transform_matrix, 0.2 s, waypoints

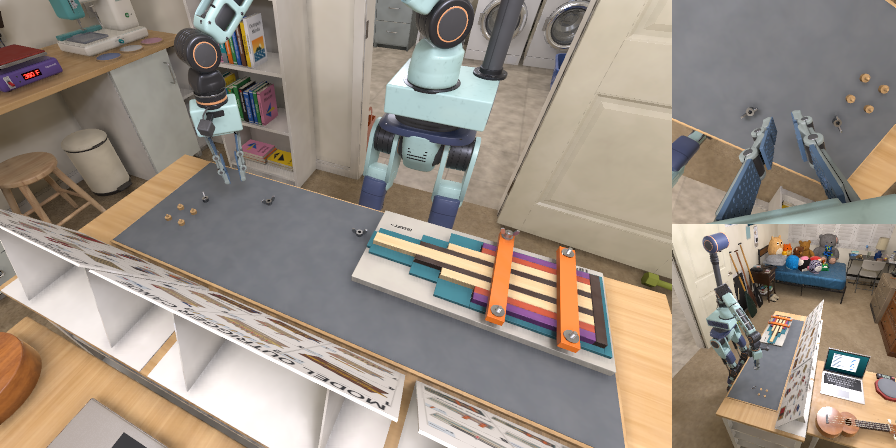R 456 -365 128, -1 1 -100, 68 -73 -1, 25. Base. Camera 949 151 610, -64 -31 -71, -42 91 -1
matrix: 0.729 0.685 -0.005 0.456 0.685 -0.729 0.005 -0.365 0.000 -0.007 -1.000 0.128; gripper: 0.025
base: 0.000 0.000 0.000

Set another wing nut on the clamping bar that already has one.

matrix: 0.685 0.728 0.004 0.464 0.728 -0.685 -0.003 -0.419 0.000 0.005 -1.000 0.126
